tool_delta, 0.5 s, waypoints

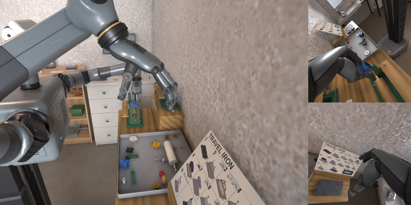R -18 186 405, 0 100 0, 98 0 -21, 96, tips 17 -13 122, 29 106 123, 6 107 125, -18 107 121. L -126 569 1189, -1 100 9, -14 -9 99, 21, tips 17 -28 123, 25 -66 124, 6 -66 124, -14 -61 121. Base. Camera 775, 0 44 90, 100 -1 0

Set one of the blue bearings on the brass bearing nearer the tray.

Rt500500500r500500500 L500498533500500500485t501490498i500506499m500505499r500500500
